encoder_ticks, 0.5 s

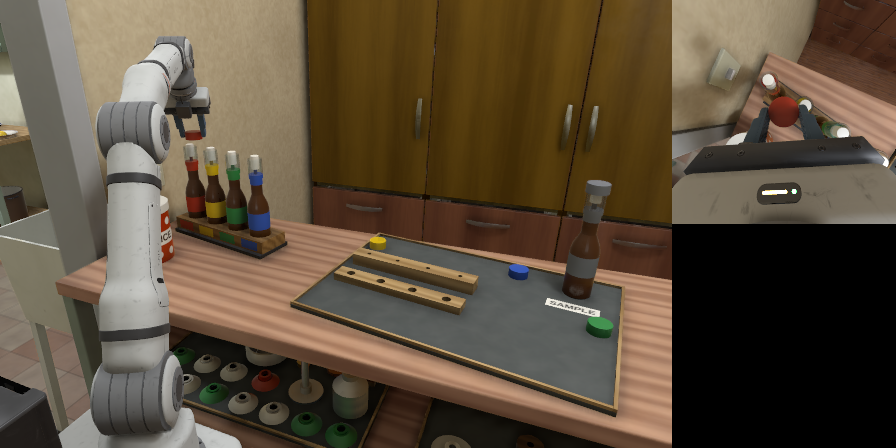R joints -29 22 57 1 71 0, 627 318 1430, 42 25 -87, 49 -87 -1, 42. Torso joints 590. Base. Camera -334 -500 1662, 85 37 -38, 39 -92 -1
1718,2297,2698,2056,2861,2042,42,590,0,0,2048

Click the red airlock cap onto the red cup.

1694,2447,2487,2055,2922,2044,32,590,0,0,2048
